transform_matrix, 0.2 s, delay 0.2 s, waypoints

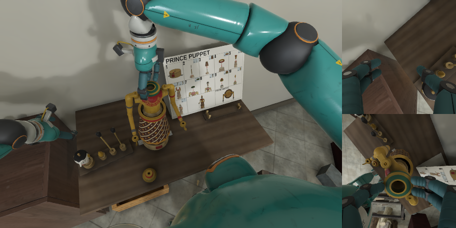R 443 159 340, -3 0 -100, 94 -35 -3, 47, tips 0 -35 132, 12 29 131, -12 30 131. L 443 486 187, 56 1 -83, -46 -82 -32, 72, tips 0 45 146, 12 -44 147, -12 -44 146. Base. Camera 87 169 709, 55 -13 -82, -18 -98 3
right matrix: 0.349 0.937 -0.027 0.443 0.937 -0.349 0.003 0.159 -0.006 -0.027 -1.000 0.340; gripper: 0.047; thumb: 0.000 -0.035 0.132; index: 0.012 0.029 0.131; middle: -0.012 0.030 0.131
left matrix: 0.684 -0.464 0.563 0.443 -0.565 -0.825 0.006 0.486 0.462 -0.322 -0.826 0.187; gripper: 0.072; thumb: 0.000 0.045 0.146; index: 0.012 -0.044 0.147; middle: -0.012 -0.044 0.146
base: 0.000 0.000 0.000

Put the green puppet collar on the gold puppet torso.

right matrix: 0.349 0.937 -0.036 0.443 0.937 -0.349 0.002 0.159 -0.011 -0.034 -0.999 0.343; gripper: 0.049; thumb: 0.000 -0.037 0.134; index: 0.012 0.030 0.131; middle: -0.012 0.032 0.131
left matrix: 0.686 -0.464 0.561 0.443 -0.561 -0.828 0.002 0.486 0.463 -0.316 -0.828 0.187; gripper: 0.071; middle: -0.012 -0.044 0.147
